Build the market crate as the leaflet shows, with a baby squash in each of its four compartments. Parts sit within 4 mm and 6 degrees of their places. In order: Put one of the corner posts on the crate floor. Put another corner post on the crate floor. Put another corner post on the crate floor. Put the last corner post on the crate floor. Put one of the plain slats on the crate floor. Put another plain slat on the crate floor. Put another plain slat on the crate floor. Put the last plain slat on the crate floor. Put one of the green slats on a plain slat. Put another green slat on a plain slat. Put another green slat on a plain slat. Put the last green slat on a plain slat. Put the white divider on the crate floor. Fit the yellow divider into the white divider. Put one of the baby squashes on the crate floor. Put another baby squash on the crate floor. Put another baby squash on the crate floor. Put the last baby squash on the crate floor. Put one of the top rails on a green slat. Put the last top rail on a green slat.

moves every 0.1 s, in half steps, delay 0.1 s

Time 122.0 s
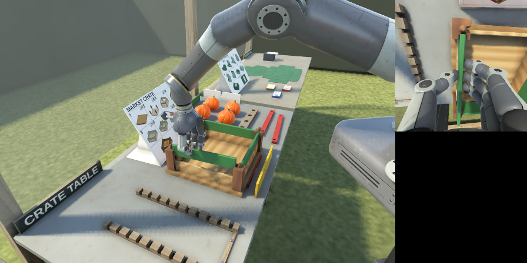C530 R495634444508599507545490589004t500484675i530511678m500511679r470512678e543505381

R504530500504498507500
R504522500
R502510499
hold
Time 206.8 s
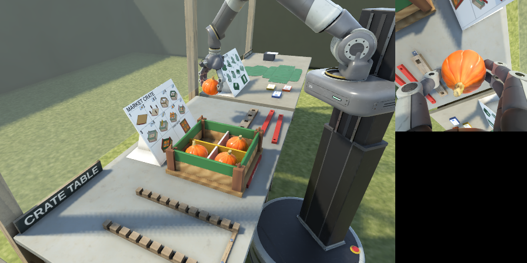C530 R522612565497600507443493582091t500446677i530557678m500560678r470625657e564484491

R489496369499524498500
R489498369499526498500e498480401
R490498371499526498500
R489498374499524498500
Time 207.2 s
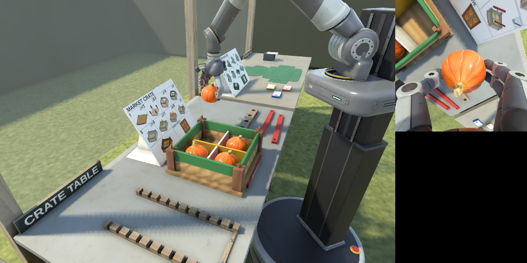C530 R520612536499600507460493591091t500446677i530557678m500560678r470625657e564479470

R489500378497522499500
R491502382498522501500
R490502385500520500500
R490504389499514498500
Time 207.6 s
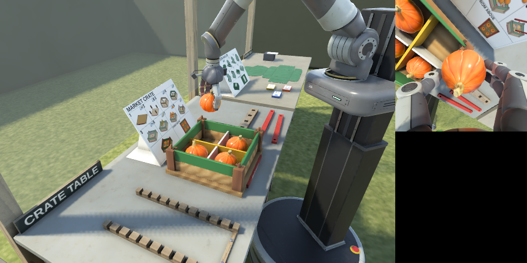C530 R519612510500600507476493597091t500446677i530557678m500560678r470625657e568477451

R493508399499510498500
R495518431
R498524463
R500520487498500501500
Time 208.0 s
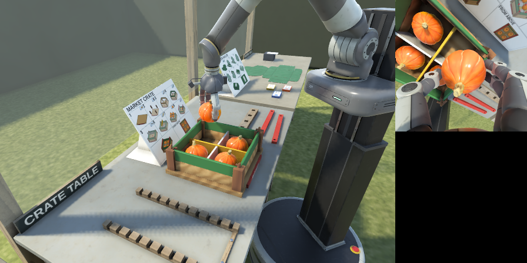C530 R518616494501600507480493598091t500446677i530557678m500560678r470625657e569479441

R499508498
R500500500
hold
hold
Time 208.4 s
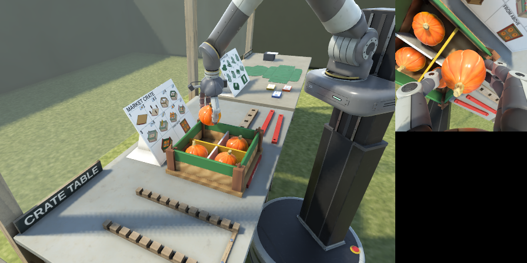C530 R517618493501600506481494598091t500446677i530557678m500560678r470625657e569479442

hold
R500516500
R500536500
R500556500
R500570500
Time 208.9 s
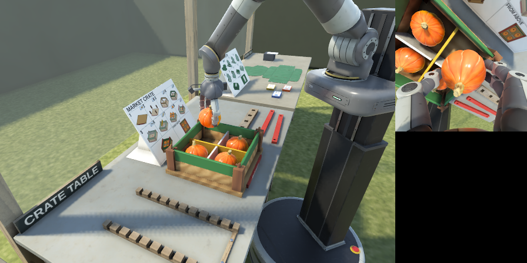C530 R517624493501600506481494598091t500446677i530557678m500560678r470625657e565483443

R500574500e462548510
R500574500e465548511
R500566500e469542513
R502556499e475536512
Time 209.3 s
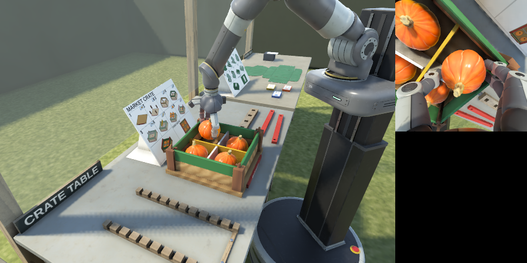C530 R517641493502600506481494598091t500446677i530557678m500560678r470625657e556494445

R500542500
R502528499
R502514499
R501506502
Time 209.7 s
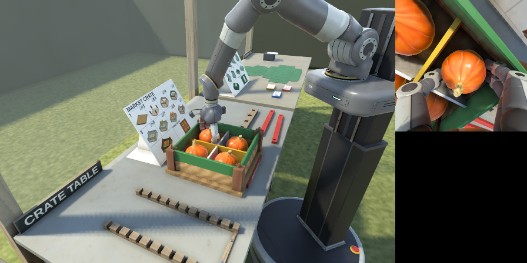C530 R517650493501600506481494598091t500446677i530557678m500560678r470625657e553499447

hold
hold
hold
R502500499t500509499i500494500m500493500
Rt500499500i500499500m500500501
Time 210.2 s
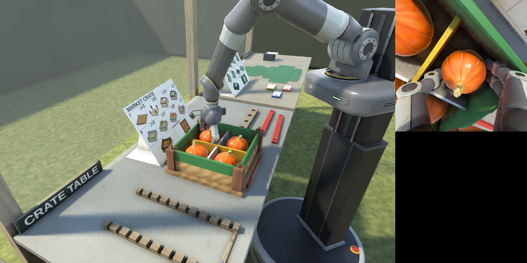C530 R517650493501600506481494598091t500446677i530557678m500561678r470625657e553499447

R500498500t500498500i500501500m500501500
Rt500497500i500503500m500503500
Rt500497500i500504500m500504500
R499496498t500492500i500505500m500505500
R501482497t500492499
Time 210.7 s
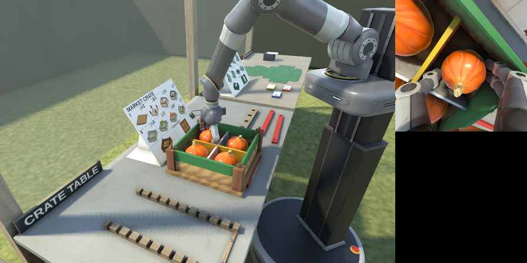C530 R517650493501600506481494598098t500443677i530560678m500564678r470625657e553499447

R501462497i500501500m500502500
R501434497
R499414498498500501500m500499500
R499410498494500501500m500497500
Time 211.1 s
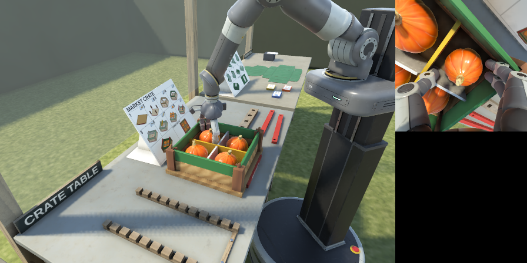C530 R517639492500600506481494598107t500436676i530563678m500567678r470625657e559490444

R501420502488500499500m500496500
R501448502490500498500
R499476503496500500500
R499494498
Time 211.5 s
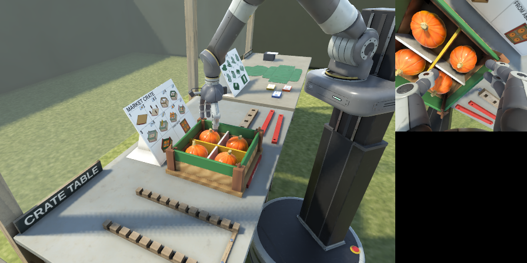C530 R517624493500600500481500598104t500436676i530563678m500563678r470625657e565481447

hold
hold
hold
Rt500498500i500501500m500501500r500498501
Rt500491502i500508501m500508501r500491508
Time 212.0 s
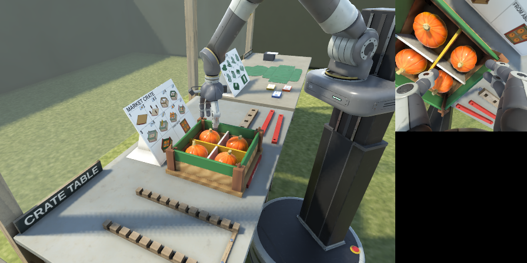C530 R517624492500600500481500598104t500436676i530563678m500563678r470624657e565481447

Rt500485503i500516502m500513502r500479515
Rt500477501i500518501m500523501r500472518
Rt500478498i500519499m500515500r500473515
Rt500486497m500512498r500484508
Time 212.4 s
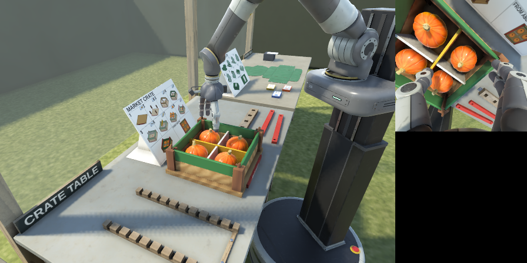C530 R517624492500600500481500598147t500414678i530582680m500585680r470598675e565481447

Rt500492497i500508498m500506498
Rt500497499i500503499m500505499
hold
R508496507t500509500i500492500m500491500r500491500
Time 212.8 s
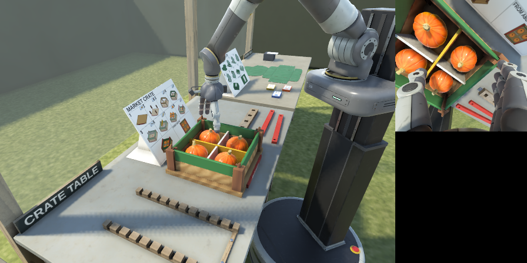C530 R517624492500600500481500598152t500407676i530590678m500591678r470591678e565481447

R523490515500498500500t500512500i500488500m500488500r500487500
R547488532500494500500t500512500i500488500m500489500r500489500
R575488552500486500500t500509499i500489499m500490499r500489499
R595492567500476500500t500507500i500489500m500489500r500489500
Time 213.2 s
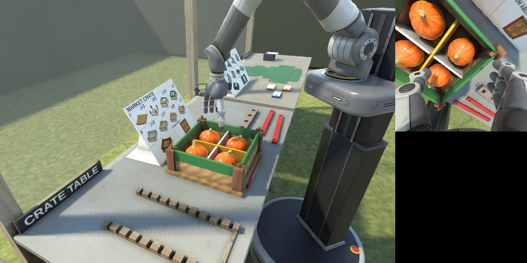C530 R527622500500600500475500597133t500420676i530576678m500577678r470577678e569476454

R604494576500470500500t500507500i500489500m500489500r500489500
R610496578502466499500t500507500i500488500m500488500r500488500
R609498576502464499500t500507500i500488500m500489500r500488500e534472577
R604500571501464497500t500507500i500488500m500489500r500489500
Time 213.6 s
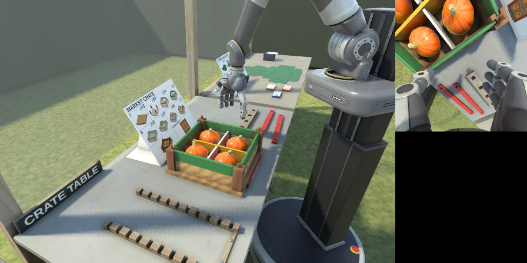C530 R551621517499600501451499587111t500428676i530562678m500562678r470562678e576467472

R602504570501466497500t500508499i500488500m500488500r500488500
R595508567500470500500t500509499i500488500m500488500r500488500
R587512560500472500500t500510500i500488500m500488500r500488500e530496574
R581518556502474499500t500510500i500488500m500488500r500488500
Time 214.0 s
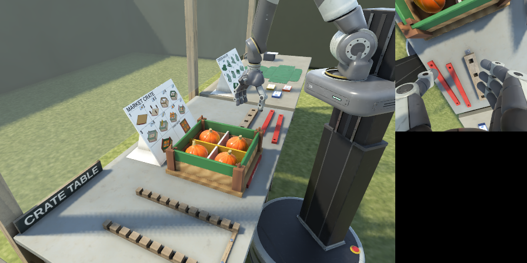C530 R572623532499600500431499573089t500437676i530548678m500549678r470549678e584464490

R572526551502474499500t500511500i500488500m500488500r500488500
R568532547500476500500t500511500i500495500m500489500r500489500
R564540544500476500500t500510500i500495500m500495500r500495500
R560556544502474499500t500512500i500496500m500496500r500496500e527538591
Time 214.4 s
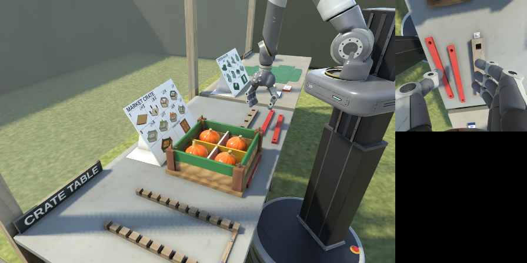C530 R587630543499600501419499558065t500449676i530538678m500537678r470537678e592468509

R554572538502474499500t500512500e527552600
R540580527500480500500t500512500e541560607
R527580518501486502500t500503499i500497499m500497499r500497499e554562605
R513570509t500502500i500499500m500499500r500499500e550558584
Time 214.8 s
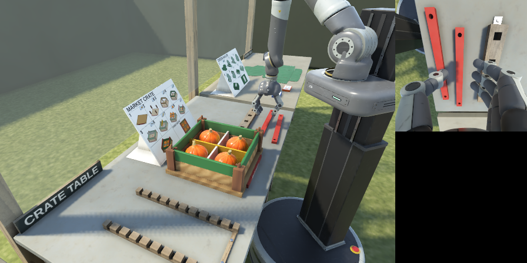C530 R596648549499600500410499544051t500460676i530535678m500535678r470535678e599481532

R503554501502498499500t500503500i500498500m500498500r500498500e542548562
R499532498t500510498i500496499m500496499r500496499e527530538
R499512503t500501500i500501500m500500499r500501500e515512517
R501504502t500501500m500502500e507504505
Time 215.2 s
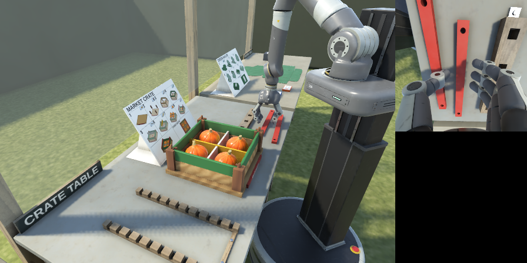C530 R597656550499600501410499544043t500465675i530532677m500532677r470532677e604488541

Rm500503501e505502502
hold
hold
R499510498498500501500t500503500i500497500m500497500r500497500
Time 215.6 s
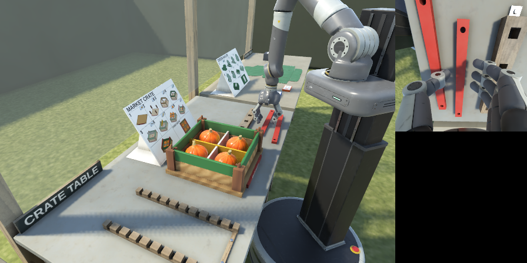C530 R597656550499600501410499544048t500463676i530534678m500535678r470534678e605488541

R499524498t500505500i500495500m500495500r500495500
R500532500m500495500e521532530
R500532500501500502500t500504500i500495500m500495500r500495500e521532530
R500520500t500504500i500495500m500495500r500495500e513522518
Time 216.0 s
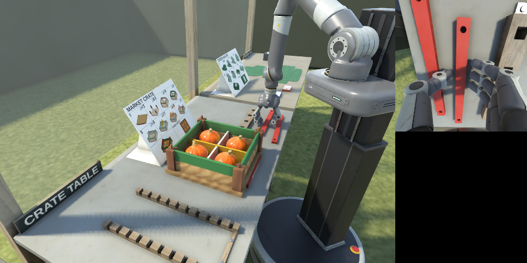C530 R597662550498600500410498544039t500468676i530529678m500530678r470529678e608495547

R500508500t500504500m500495500r500495500e508508507
Rt500504500i500496500m500495500r500495500e504504504
Rt500504500i500496500m500495500r500495500
Rt500504500i500496500m500495500r500495500
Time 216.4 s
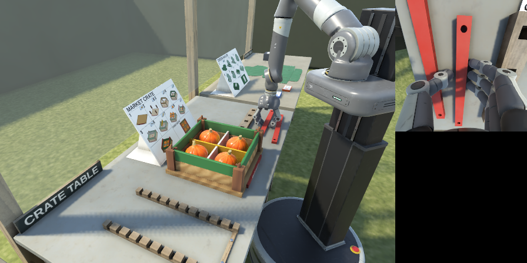C530 R597663549498600501410498544030t500470676i530525678m500524678r470524678e608495547

Rt500504500i500496500m500495500r500495500
Rt500504500i500496500m500495500r500495500
Rt500504500i500496500m500495500r500495500
R498502501t500499500i500496500m500495500r500500499
